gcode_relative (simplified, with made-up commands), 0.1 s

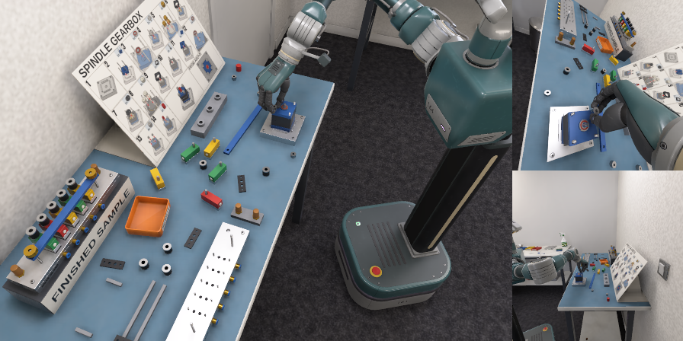R 515 -138 106, -1 1 -100, 88 47 0, 7, tips 16 36 124, 24 59 125, 6 57 124, -10 42 58, -22 41 52. Base. Camera 713 699 915, -11 -60 -79, -99 17 0

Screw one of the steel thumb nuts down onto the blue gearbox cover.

G91 G1 X0.0 Y0.0 Z0.0 A-0.5 B0.3 C-7.5 S0.0
M100 (ring) 0.8 0.3 -1.2
